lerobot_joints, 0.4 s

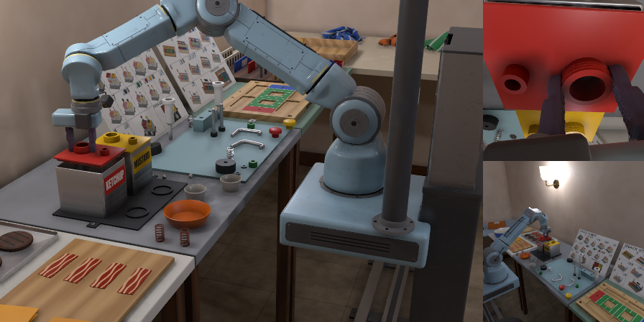R joints -2 52 38 73 -55 78 -84, 640 231 149, 1 0 -100, 97 26 1, 39. Torso joints 514. Base. Camera -178 1432 688, 32 -87 -38, -94 -34 -1
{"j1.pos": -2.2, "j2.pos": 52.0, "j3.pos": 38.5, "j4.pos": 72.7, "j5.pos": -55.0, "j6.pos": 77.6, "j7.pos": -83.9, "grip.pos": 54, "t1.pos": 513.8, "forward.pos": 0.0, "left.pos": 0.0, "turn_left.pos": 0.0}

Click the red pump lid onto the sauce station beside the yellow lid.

{"j1.pos": -2.5, "j2.pos": 53.3, "j3.pos": 38.1, "j4.pos": 73.2, "j5.pos": -55.1, "j6.pos": 75.6, "j7.pos": -82.8, "grip.pos": 0, "t1.pos": 513.8, "forward.pos": 0.0, "left.pos": -0.2, "turn_left.pos": 0.0}
